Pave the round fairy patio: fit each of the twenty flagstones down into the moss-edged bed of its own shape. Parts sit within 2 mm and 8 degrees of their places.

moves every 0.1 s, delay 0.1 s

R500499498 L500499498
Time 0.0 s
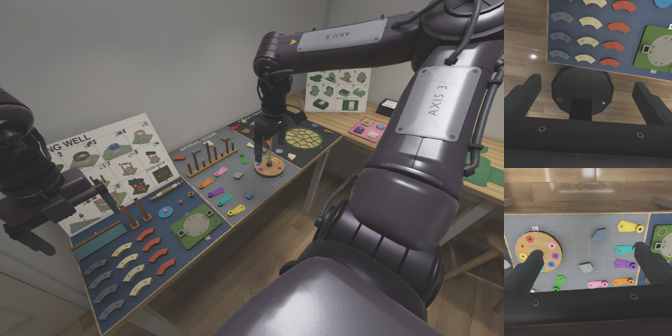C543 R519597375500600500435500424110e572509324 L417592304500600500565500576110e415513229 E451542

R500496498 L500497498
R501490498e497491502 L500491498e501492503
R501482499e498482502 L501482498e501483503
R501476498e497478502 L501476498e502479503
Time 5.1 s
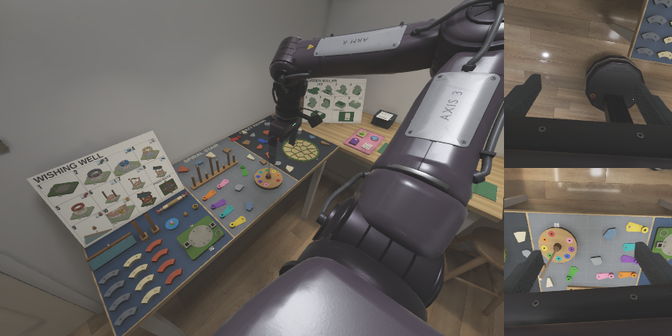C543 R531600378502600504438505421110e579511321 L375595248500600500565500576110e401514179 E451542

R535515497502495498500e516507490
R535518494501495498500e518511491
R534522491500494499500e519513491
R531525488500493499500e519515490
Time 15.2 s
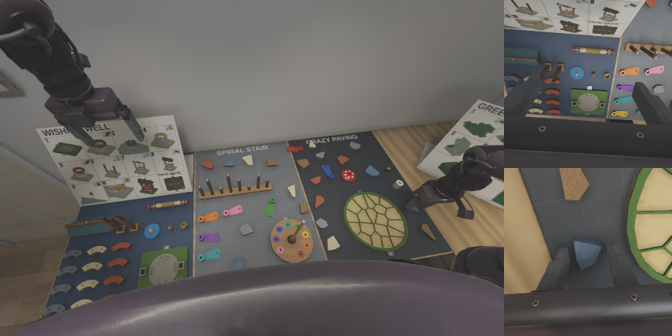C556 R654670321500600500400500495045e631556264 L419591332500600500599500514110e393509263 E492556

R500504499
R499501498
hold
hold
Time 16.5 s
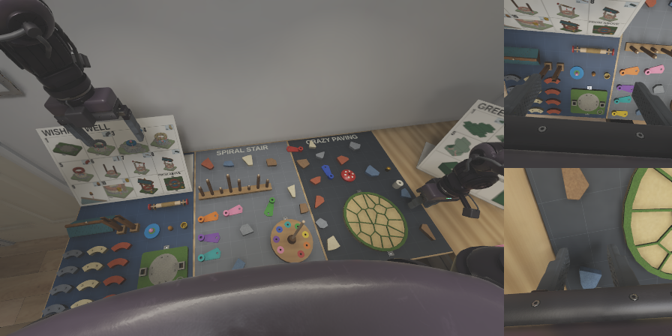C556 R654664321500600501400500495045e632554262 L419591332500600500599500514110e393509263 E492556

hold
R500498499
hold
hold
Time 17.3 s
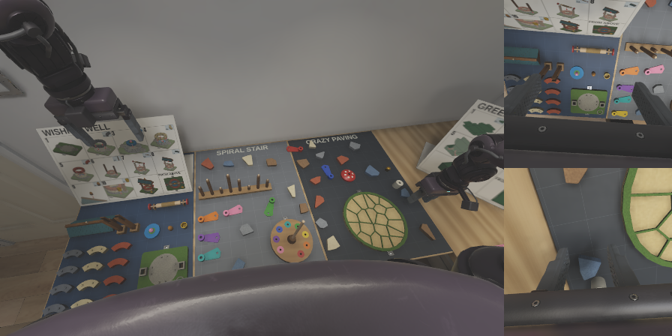C556 R654663327500600500400500495045e631555265 L419591332500600500599500514110e393509263 E492556

R498500520
R498500511500501500500
R499500503
hold
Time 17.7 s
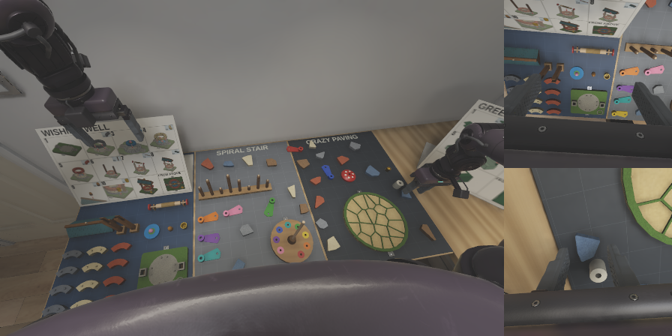C556 R653663334500600500400500496045e627559272 L419591332500600500599500514110e393509263 E492556

hold
hold
R499512499e495504509
R499523499
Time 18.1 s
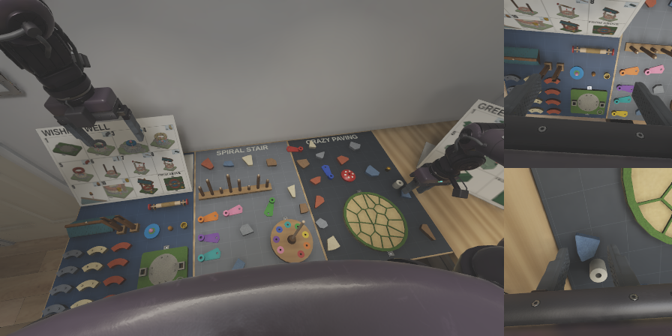C556 R653664334500600500400500496045e627560273 L419591332500600500599500514110e393509263 E492556

R499520500
R500512498500500499481
R500505499
R499501498
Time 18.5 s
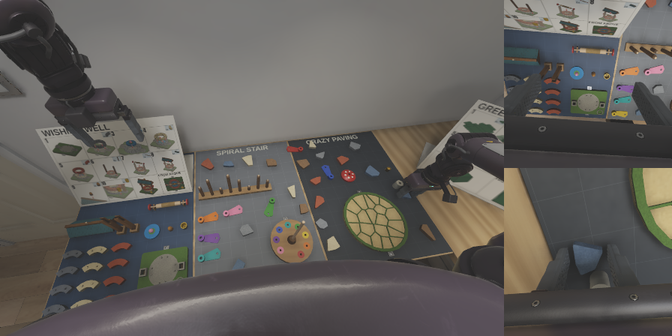C556 R653672334500600500400500496045e625563276 L419591332500600500599500514110e393509263 E492556

hold
hold
hold
hold
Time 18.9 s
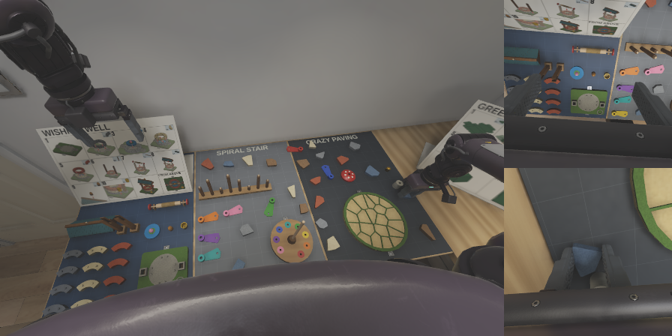C556 R653673334500600500400500496033e625564277 L419591332500600500599500514110e393509263 E492556

hold
R499490499
R498481499500498500490
R495478496500492500500
R490480493500484500500
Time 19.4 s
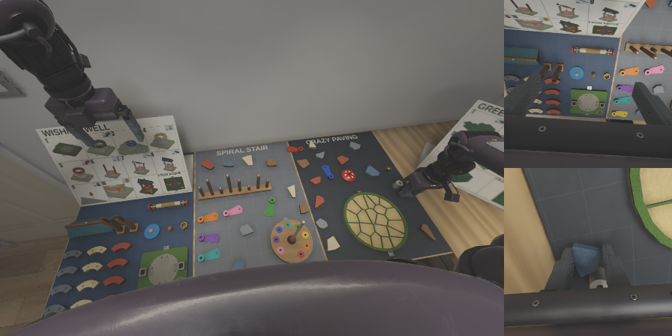C556 R653669334500600500400500495033e626561275 L419591332500600500599500514110e393509263 E492556

R484484490500475500500
R478488488500468500500
R475492486500463500500
R473496486500459501500
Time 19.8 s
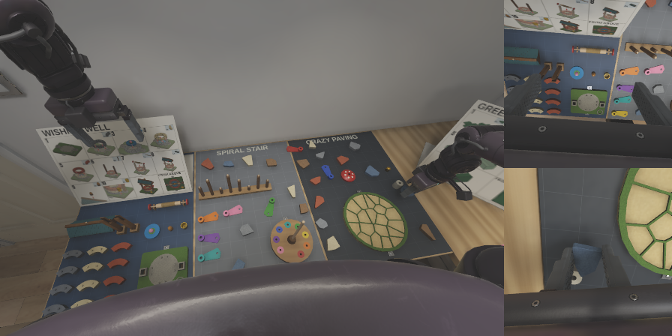C556 R647662331501600500408501460033e630556268 L419591332500600500599500514110e393509263 E492556

R473499485500457501500
R473499485500457500500
R473499486500457500500
R474499486500457500500
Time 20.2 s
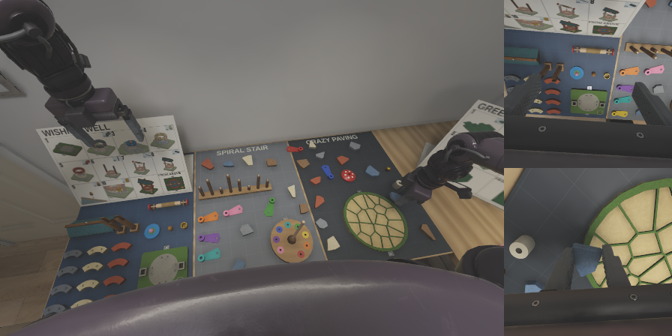C556 R635661325500600500452500412033e632552261 L419591332500600500599500514110e393509263 E492556

R473499486500457500500
R474499485500457500500
R474499486500457500500
R474499486500458500500
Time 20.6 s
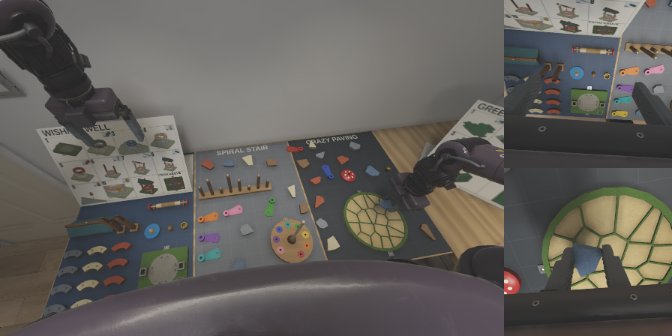C556 R624661319500600500516500401033e633550258 L419591332500600500599500514110e393509263 E492556

R473499485500458501500
R473499485500457501500
R474499486500457500500
R474499486501457500500
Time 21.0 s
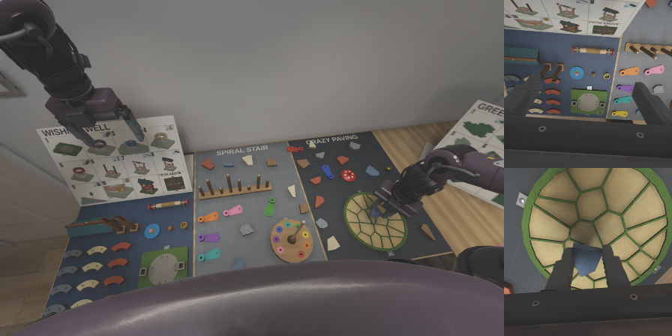C556 R612661313500600500573500432033e633549256 L420591332500600500599500514110e393509263 E492556

R473501486501457500500
R474503486500458500500
R479505489500463500500
R485506491500469500500
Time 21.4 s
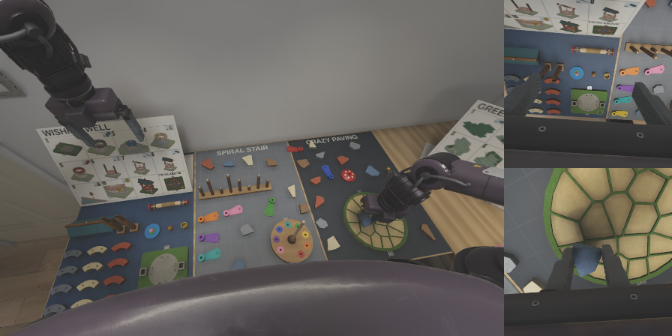C556 R601662307500600500600500492033e633549256 L420591332500600500599500514110e394509263 E492556

R490506494500479500500
R495505497500489500500
R498502498500495500500
hold
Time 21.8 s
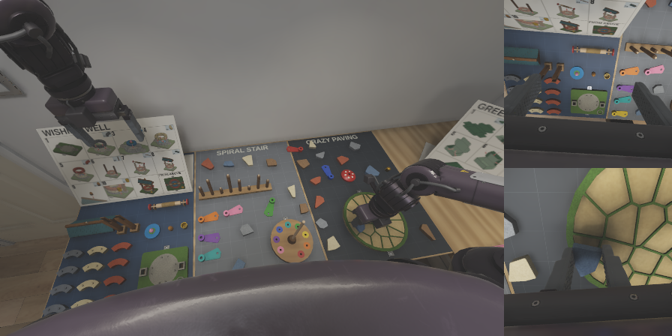C556 R596665305500600500597500525033e633551257 L420591332500600500599500514110e394509263 E492556

R500499499
hold
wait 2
R499507499
R498514500
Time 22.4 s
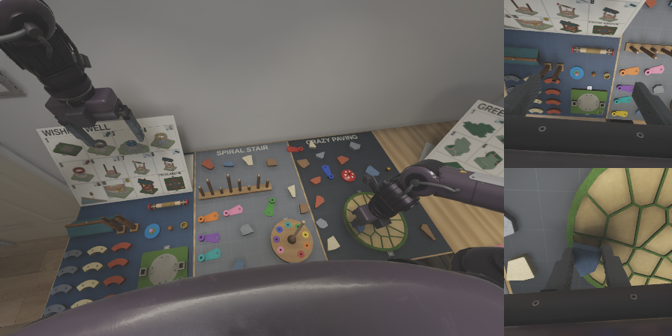C556 R596665305500600500596500527033e633551257 L420591332500600500599500514110e394509263 E492556

R499512500500499500500
R500507499500499500510
R499503499500500500507
hold
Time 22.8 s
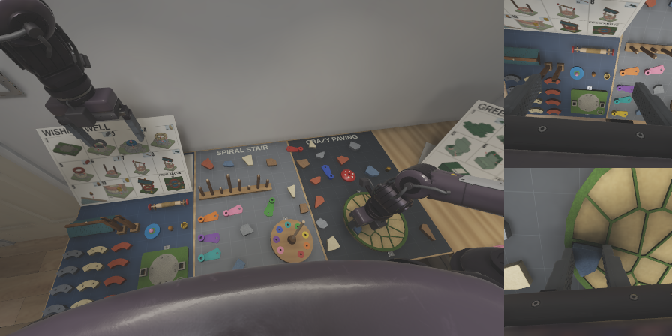C556 R596670305500600500596500527033e632553260 L420591332500600500599500514110e394509263 E492556

hold
hold
hold
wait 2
R500490499
